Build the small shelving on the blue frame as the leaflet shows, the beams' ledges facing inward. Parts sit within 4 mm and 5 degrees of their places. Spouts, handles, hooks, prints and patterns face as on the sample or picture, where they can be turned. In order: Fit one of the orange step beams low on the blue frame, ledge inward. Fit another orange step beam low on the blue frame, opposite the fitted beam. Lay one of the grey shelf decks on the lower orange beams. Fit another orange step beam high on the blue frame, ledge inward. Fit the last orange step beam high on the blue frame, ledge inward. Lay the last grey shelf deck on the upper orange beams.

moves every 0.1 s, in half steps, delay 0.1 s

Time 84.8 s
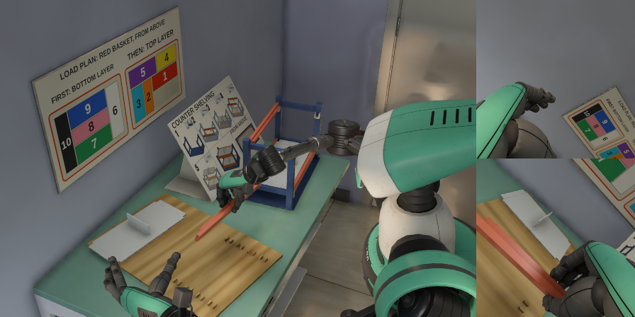C533 R490727546494599510410490543007t515534624i521558625m504554625r488554621l472553609e575699589 L452674431493495600600493507096t515512623i521394624m504394625r487393622l472396602e538738383

R547426573505492497500
R549430573503492495500
R552436578502494494500
R553442580500494494500e608420477
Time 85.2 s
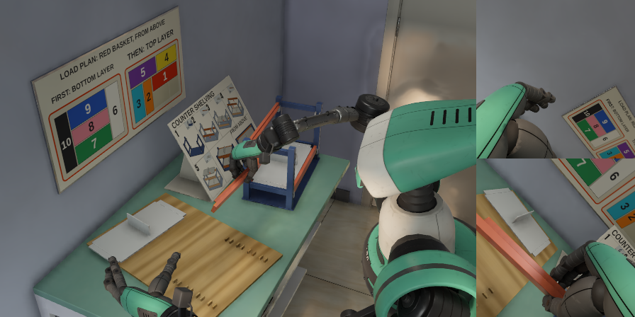C533 R501711562495599514408490537007t515534624i521558625m504554625r488554621l472553609e600677592 L452674431493495600600493507096t515512623i521394624m504394625r487393622l472396602e538738383

R556450583498494491500e603438470
R558456586497494489500e589458468
R559462588495494488500e577474469
R561468589493494488500
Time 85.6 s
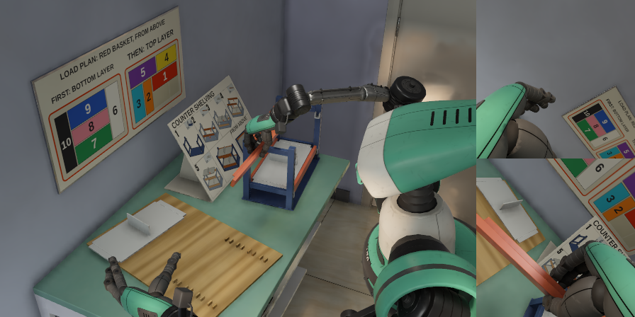C533 R511702577499599513406495533007t515534624i521558625m504554625r488554621l472553609e615668587 L452674430493495600600493507096t515512623i521394624m504394625r487393622l472396602e538738383

R563474589491494487500
R563478591492494485500t498512496m500498499
R563480591492494485500
R563484591491494487500
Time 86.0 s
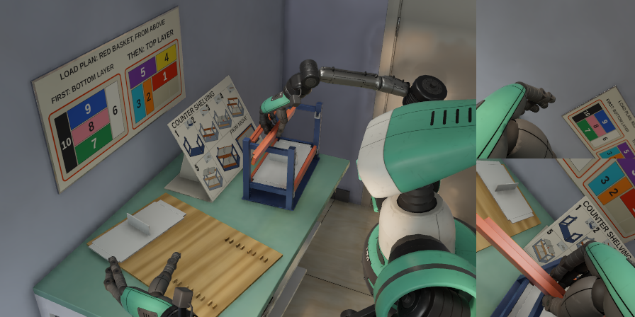C533 R525696597508599507405505529007t515534624i521558625m504555625r488554621l472553609e627666581 L452674431493495600600493507096t515512623i521394624m504394625r487393622l472396602e538738383

R564486592489494487500
R564490592490494485500
R564496592492494485500
R561508589491494487500
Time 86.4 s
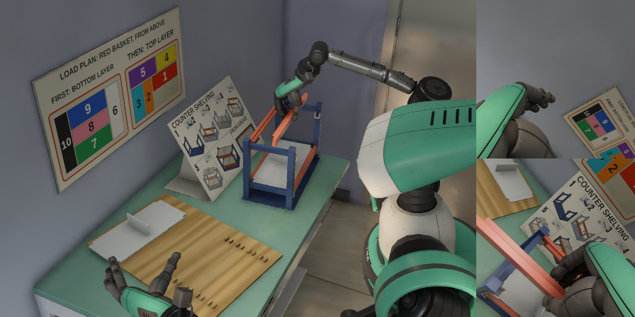C533 R539693616517599500405516525007t515534624i521558625m504555625r488554621l472553609e628666581 L452674431493495600600493507096t515512623i521394624m504394625r487393622l472396602e538738383

R555524579492496490500
R546538566496498491500
R530544541498498493500
R514538518
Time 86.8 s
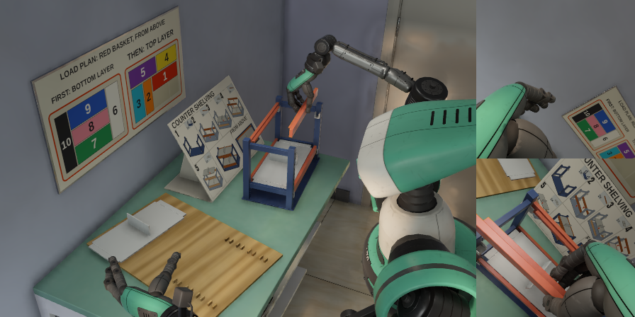C533 R550699631524597496405524522007t515534624i521558625m504555625r488554621l472553609e626668582 L452674431493495600600493507096t515512623i521394624m504394625r487393622l472396602e538738383

R503522505
hold
hold
hold
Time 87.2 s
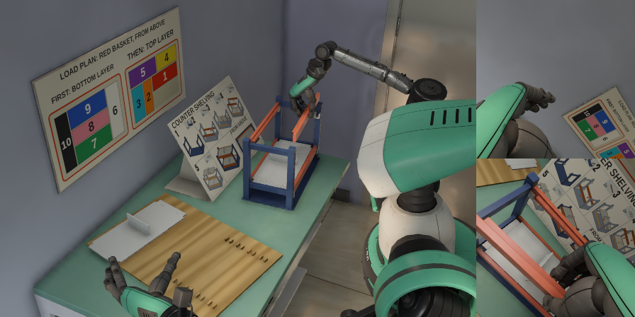C533 R551703632525597496406525521007t515534624i521558625m504555625r488554621l472553609e627668582 L452674431493495600600493507096t515512623i521394624m504394625r487393622l472396602e538738383

R501502498496502499500
R499504498492502500500
R498506499490502499500
R498506499492502500500
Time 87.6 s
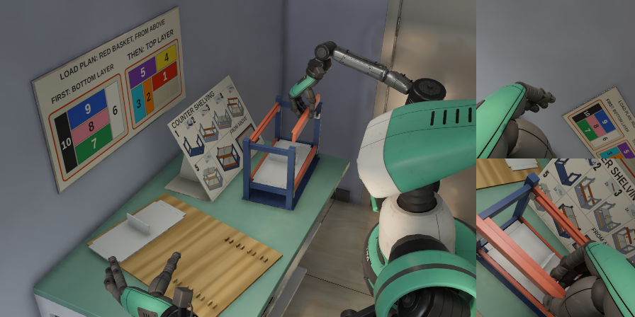C533 R551704632525597491406526521007t515534624i521558625m504555625r488554621l472553609e626668583 L452674431493495600600493507096t515512623i521394624m504394625r487393622l472396602e538738383

R500510500
R502514501
R503516503
R503514505
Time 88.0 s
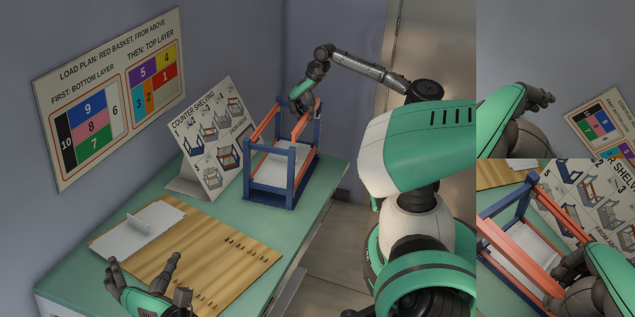C533 R551706632525596489406526521007t515534624i521558625m504555625r488554621l472553609e625669583 L452674431493495600600493507096t515512623i521394624m504394625r487393622l472396602e538738383

R501514504
R500516500502500499500m500498500l501499499
R499520496505500497500
R500522494507500498500
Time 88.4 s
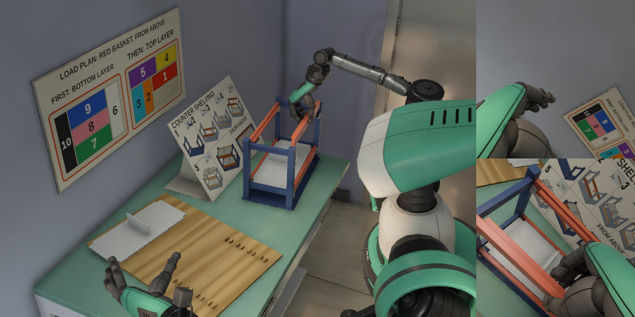C533 R551710633525596490406527522007t515534624i521558625m504555626r488554621l473553609e626669583 L452674431493495600600493507096t515512623i521394624m504394625r487393622l472396602e538738383

R499522496
R501520498502500499500l500501500
R502516501
R502512499
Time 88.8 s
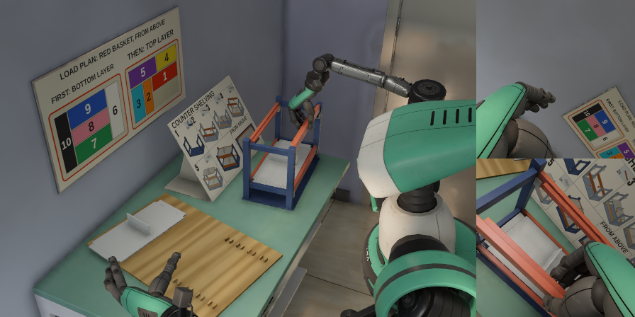C533 R551714632527596493407528522007t515534624i521558625m504555626r488554621l473553609e627669582 L452674431493495600600493507096t515512623i521394624m504394625r487393622l472396602e538738383

R498508499
R496508501
R498508501
R500508500
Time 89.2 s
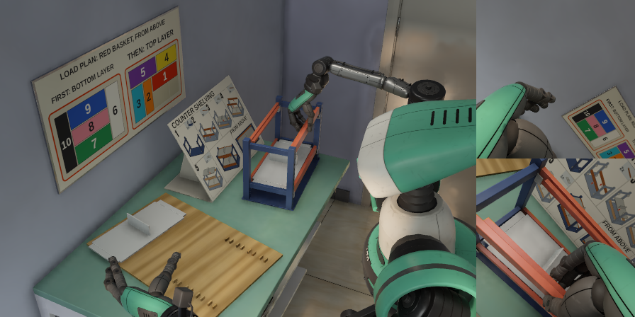C533 R551716632527596493407528522007t515534624i521558625m504555626r488554621l473553609e627669582 L452674431493495600600493507096t515512623i521394624m504394625r487393622l472396602e538738383

hold
hold
hold
R502500501499500502500
R502504501t498509497i500496499m500499500l500501500
